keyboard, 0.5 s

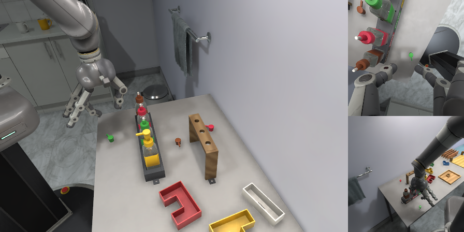R -256 431 597, 1 100 0, -85 1 -53, 45, tips 0 -35 176, 30 125 157, 0 33 178, -30 125 157. Base. Camera 578, -4 63 78, 100 7 0

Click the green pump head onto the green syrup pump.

> a18 f76 s10 q11
